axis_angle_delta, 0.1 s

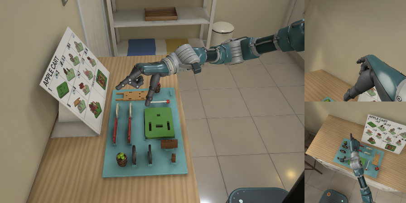R 664 -35 250, 54 54 -65, 70 13 70, 72, tips 15 -12 123, 15 105 124, 6 44 74, -10 40 66, -22 39 60. Base. Camera 596 551 750, 1 -74 -67, -100 0 -2

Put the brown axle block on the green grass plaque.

position: -3.5 0.3 -5.2; rotation: 0.33 0.94 -0.04 19.6; gripper: 7.2; thumb: 0.0 0.0 0.0; index: 0.0 0.0 0.1; middle: 0.0 0.0 0.0; ring: 0.0 0.0 0.0; little: 0.0 0.0 0.0
